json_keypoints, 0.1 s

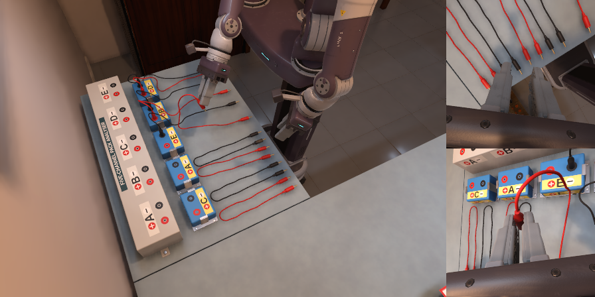R 400 130 197, 56 38 -74, 18 -92 -34, 11. L 244 335 197, 25 -23 -94, -67 -74 0, 25. Base. Camera 613 705 870, -24 -49 -84, -90 44 0
{"right": {"points": [333.2, 84.8, 285.9, 397.5, 144.7, 202.7, 403.0, 116.0, 192.1]}, "left": {"points": [214.3, 362.5, 310.4, 228.8, 318.2, 197.5, 259.2, 351.6, 197.4]}, "base": [0.0, 0.0, 0.000]}

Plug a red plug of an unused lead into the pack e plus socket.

{"right": {"points": [343.4, 102.4, 257.6, 428.0, 139.7, 180.3, 430.5, 120.1, 176.2]}, "left": {"points": [215.0, 363.4, 309.8, 229.4, 319.0, 197.0, 259.8, 352.4, 196.8]}, "base": [0.1, 0.1, 0.000]}
